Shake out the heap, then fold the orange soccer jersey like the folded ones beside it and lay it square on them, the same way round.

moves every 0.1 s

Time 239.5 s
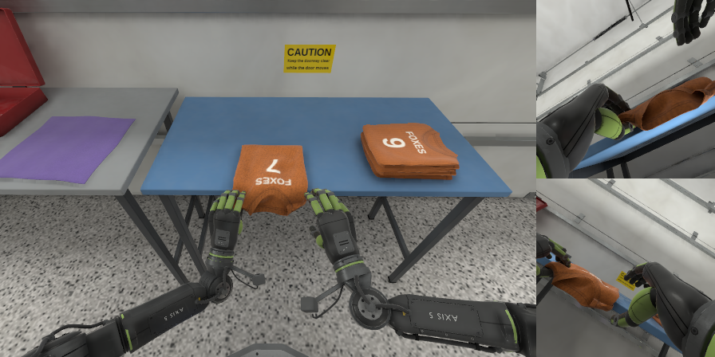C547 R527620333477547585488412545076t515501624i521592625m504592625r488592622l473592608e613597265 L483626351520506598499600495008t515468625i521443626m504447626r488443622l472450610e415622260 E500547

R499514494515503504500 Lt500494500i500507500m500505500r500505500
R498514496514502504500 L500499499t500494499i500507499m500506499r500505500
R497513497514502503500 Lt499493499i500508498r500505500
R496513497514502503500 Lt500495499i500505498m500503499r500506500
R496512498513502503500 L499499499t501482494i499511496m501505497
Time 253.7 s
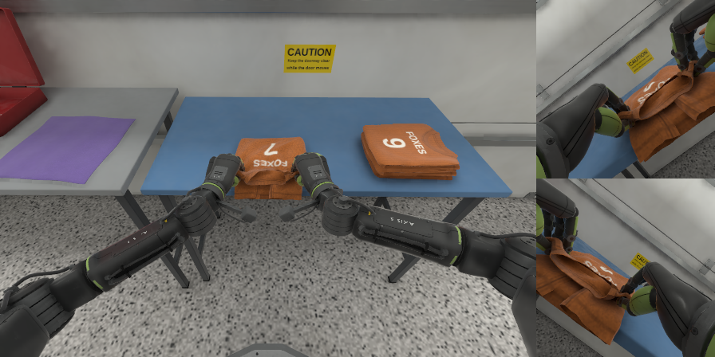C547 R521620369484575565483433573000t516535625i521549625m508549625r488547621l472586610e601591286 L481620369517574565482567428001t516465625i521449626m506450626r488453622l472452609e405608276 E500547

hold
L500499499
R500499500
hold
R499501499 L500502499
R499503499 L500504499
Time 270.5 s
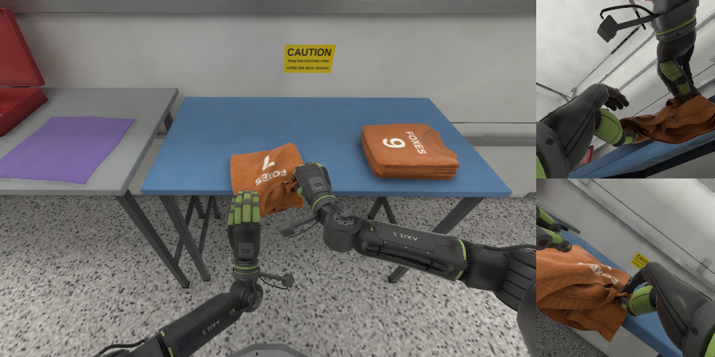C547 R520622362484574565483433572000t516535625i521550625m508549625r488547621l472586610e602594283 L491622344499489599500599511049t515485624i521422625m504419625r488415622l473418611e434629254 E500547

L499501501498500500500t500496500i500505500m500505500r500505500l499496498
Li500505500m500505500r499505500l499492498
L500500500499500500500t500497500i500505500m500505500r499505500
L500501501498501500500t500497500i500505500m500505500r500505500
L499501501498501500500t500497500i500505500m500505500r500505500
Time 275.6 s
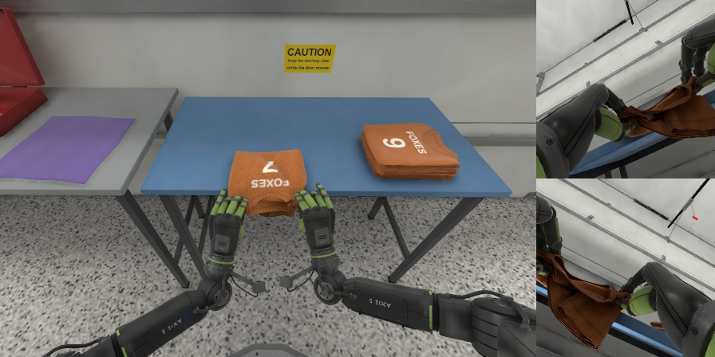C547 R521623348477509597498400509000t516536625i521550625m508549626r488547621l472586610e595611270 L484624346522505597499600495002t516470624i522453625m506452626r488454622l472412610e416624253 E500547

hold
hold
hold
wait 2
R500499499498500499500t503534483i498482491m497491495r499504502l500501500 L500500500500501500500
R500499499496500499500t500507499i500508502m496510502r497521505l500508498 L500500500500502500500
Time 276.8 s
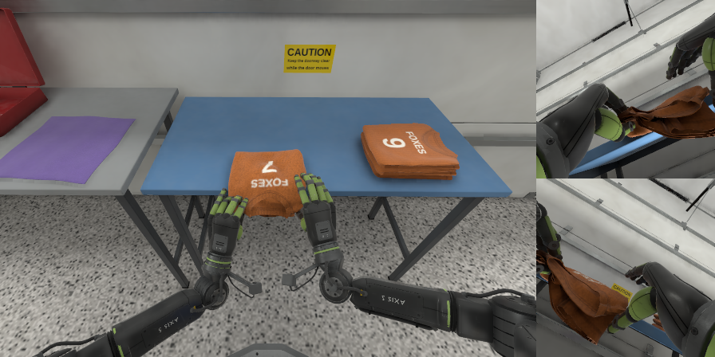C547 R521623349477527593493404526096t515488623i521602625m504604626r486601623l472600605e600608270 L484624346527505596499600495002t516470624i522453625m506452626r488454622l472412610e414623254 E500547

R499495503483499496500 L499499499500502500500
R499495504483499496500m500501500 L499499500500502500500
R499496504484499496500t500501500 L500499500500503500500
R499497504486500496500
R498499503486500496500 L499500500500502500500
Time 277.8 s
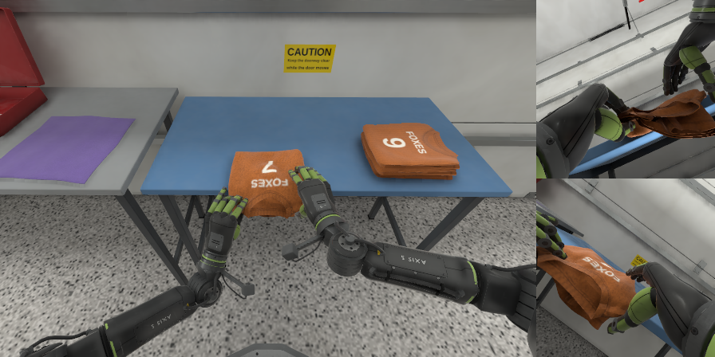C547 R520624352483573566482432571096t515488623i521606624m504606625r488607622l472604602e605598277 L484624346535506594498600494002t516470624i522453625m506452626r488454622l472412610e411621256 E500547

R498506500495500498500 L499499499500502500500
R499506499496500499500
R499506499 L500499500500501500500
R500505499 L500499500500501500500
R500504498
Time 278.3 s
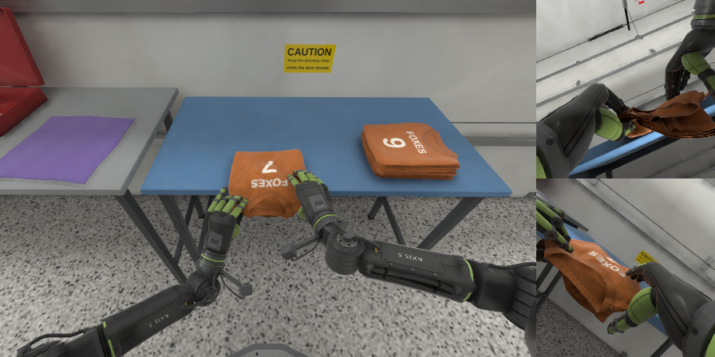C547 R520628352483576562480435574096t515488623i521606624m504606625r488607622l472604602e604598277 L484624346537506593498600495002t516470624i522453625m506452626r488454622l472412610e410621256 E500547

R500503498501501500500 L499499499500501500500
R500502497502501500500
R500502496503501501500 L500499499500501500500
R501502496503500501500
R500502497503500501500
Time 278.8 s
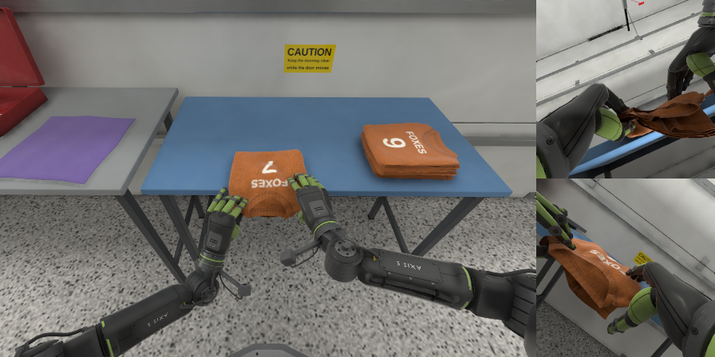C547 R520629350483574565482433572096t515488623i521606624m504606625r488607622l472604602e604600275 L484624346538506592498600495002t516470624i522453625m506452626r488454622l472412610e409620256 E500547

R500503498503501501500 L500499500500501500500
R500503499504501501500
R500504499505501501500
R500505499506502501500
R499505500508502502500
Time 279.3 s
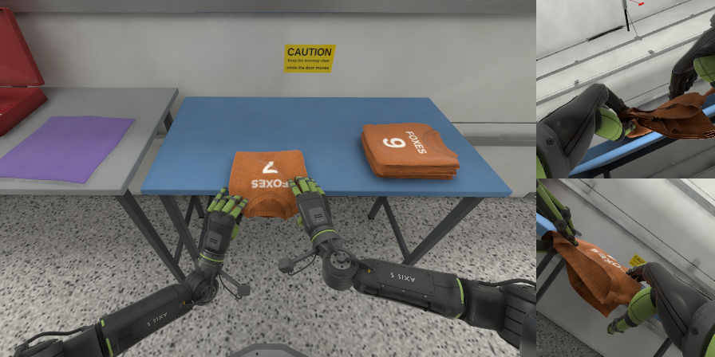C547 R520632350484567573485425565096t515488623i521606624m504606625r488607622l472604602e603604273 L484624346539506592498600495002t516470624i522453625m506452626r488454622l472412610e409620257 E500547

R499505500508501502500 L500499499500501500500
R499505499508501502500e495506497
R500505499507501502500 L500499500
R500504499506501501500
hold
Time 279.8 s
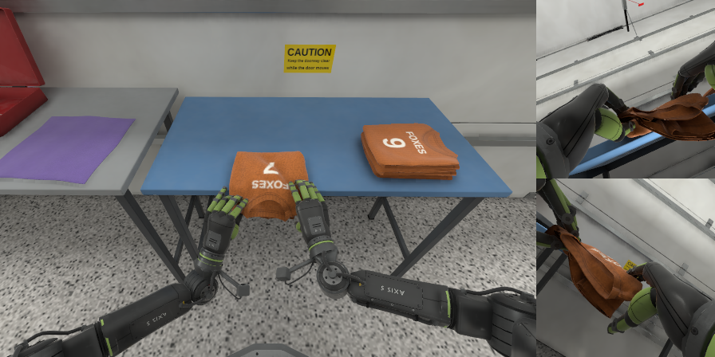C547 R520634350483556581488417555096t515488623i521606624m504607625r488607622l472604602e600608271 L484624346540506592498600494002t516470624i522453625m506452626r488454622l472412610e408620257 E500547

hold
hold
hold
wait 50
R499502501505502501500
R497505503510503502500
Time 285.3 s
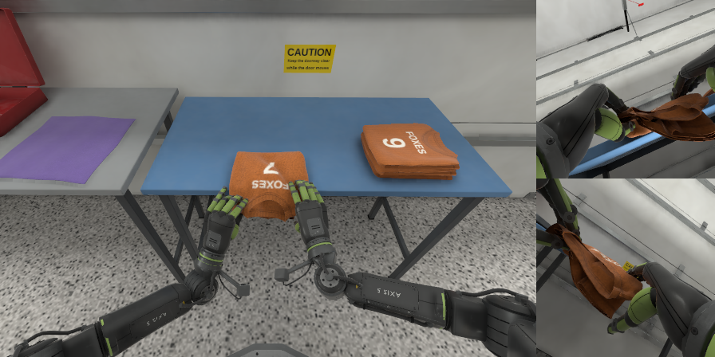C547 R519635351484552584490415551096t515488623i521606624m504607625r488607622l472604602e598609270 L484624346540506592498600495002t517470624i522453625m506452626r488454622l472412610e408620257 E500547

R496506503513504503500
R496506504514504503500
R495506505515504502500
R495506506515504502500
R495505506516504502500
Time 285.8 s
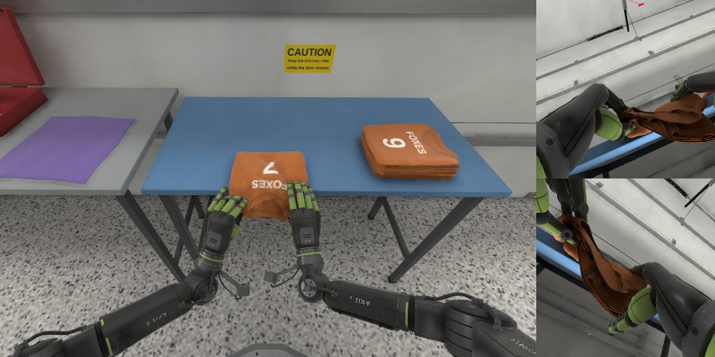C547 R517637355489526596497404526096t515488623i521606624m504607625r488607622l472604602e587616271 L484624346540506592498600495002t517470624i522453625m506452626r488454622l472412610e409620257 E500547

R496504505516503502500
R496501501515501502500
R495497497515501502500i500499500
R495494494514500501500
R497493493513500501500
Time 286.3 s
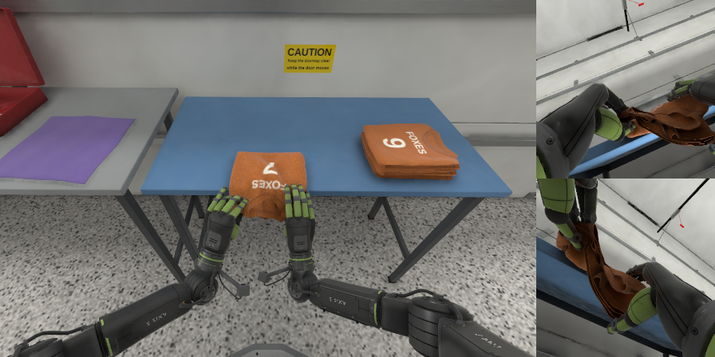C547 R515635354490498599500400498096t515488623i521605624m504607625r488607622l472604602e574619273 L484624346540506592498600494002t517470624i522453625m506452626r488454622l472412610e409620257 E500547

R500493493511499502500
R501493491510499502500
R502492490508498501500
R502492490506498500500
R503490490504498500500
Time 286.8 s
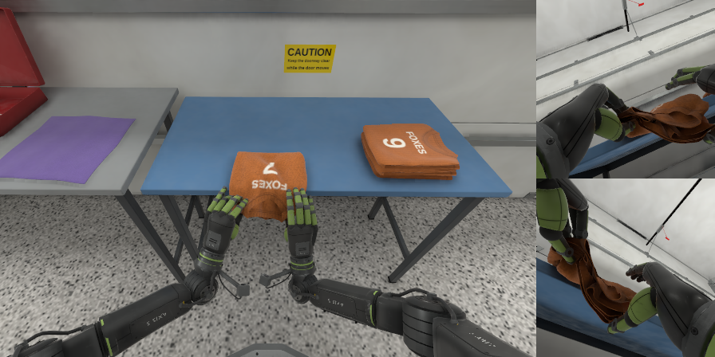C547 R515631349487483598502401483096t515488623i521605624m504607625r488607622l472604602e572620274 L484624346540506592498600495002t517470624i522453625m506452626r488454622l472412610e409620257 E500547

R504488490502498500500
R504487491500497500500
R504487492500497500500
R504487494
R504487495500498500500
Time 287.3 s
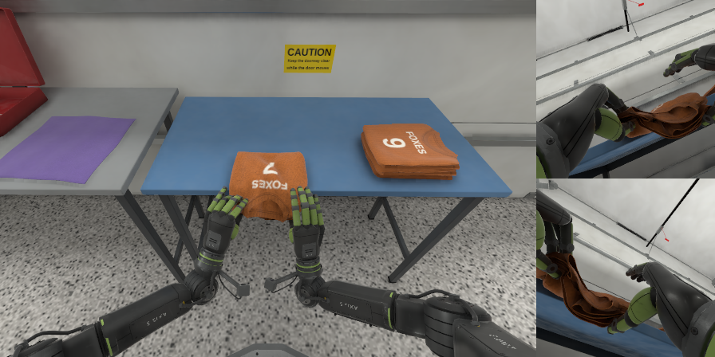C547 R517625345483482597503402483096t515488623i521605624m504607625r488607622l472604602e580618273 L484624346540506592498600495002t517470624i522452625m506452626r488454622l472412610e409620257 E500547

R503486496500498500500
R504487496
R503488496501499500500
R503490497501498500500
hold
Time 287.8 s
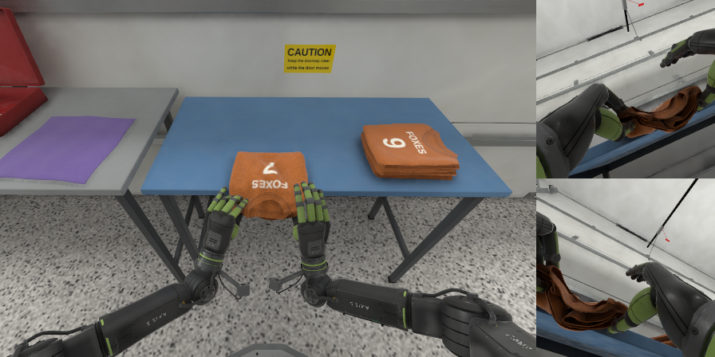C547 R519619343480482596503402482096t515488623i521605624m504607625r488607622l472604602e586615273 L484624346540506592498600495002t517470624i522452625m506452626r488454622l472412610e409620257 E500547

R501497499
hold
R500499500
Re499498503
hold
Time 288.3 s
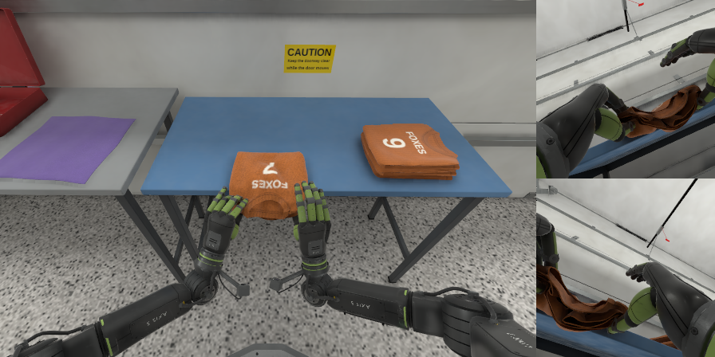C547 R519619343480482596504402482096t515488623i521605624m504607625r488607622l472604602e586615273 L484624346540506592498600495002t517470624i522452625m506452626r488454622l472412610e409620257 E500547

hold
hold
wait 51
R500500500499500500500t500511502i500490502m500495500r500495500l500496502
R500501500499499500500
R500502501499499500500i500492501m500495500r500495500l500496502
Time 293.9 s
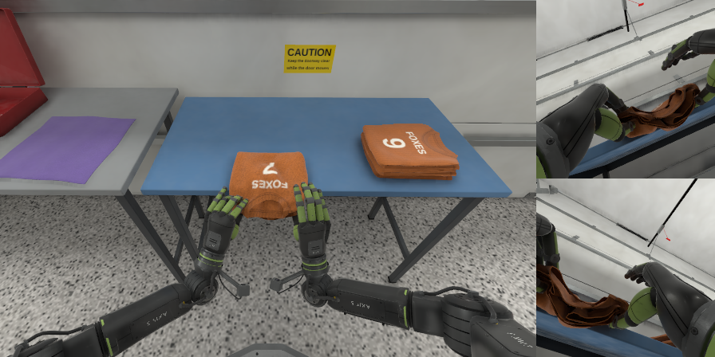C547 R519619343479483596504401483087t515497624i521596626m504602625r488602622l472598606e587615273 L484624346540506592498600495002t517470624i522452625m506452626r488454622l472412610e409620257 E500547

R500502501499499500500t500505500i500496500m500495500r500495500l500495502
R500501501499499500500t500504500i500496500m500495500r500495500l500495502 L500499499501499500500
R500501501499499500500t500504500i500496500m500495500r500495500l500495502
R500501501498499500500t500505500i500496500m500495500r500495500l500494501
R500501500i500496500m500495500r500495500l499496500
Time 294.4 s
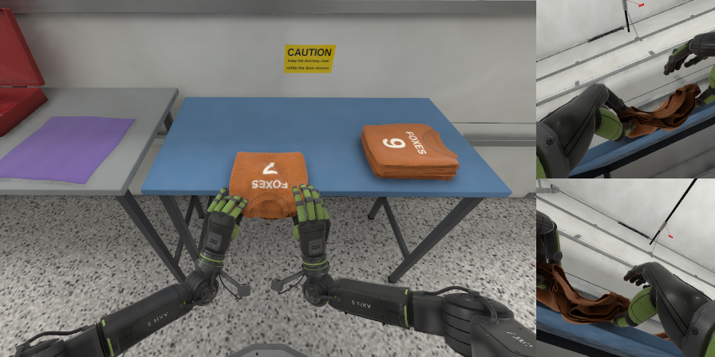C547 R518621344477486596504401486074t515503625i521590626m504595625r488595622l473586610e587614273 L484624346539505592498600495002t517470624i522452625m506452626r488454622l472412610e409620257 E500547

R500501500499499500500t500504500i500496500m500495500r500495500l499498500 L500499500500499500500
R500502500499498499500t500504500i500496500m500495500r500495500l499501499
R500501501t500504500i500496500m500495500r500495500l499503498
R500501501499499500500t500504500i500496500m500495500r500495500l499503498 L500499500500499500500
R500500501498499500500t500504500i500496500m500495500r500495500l499508498
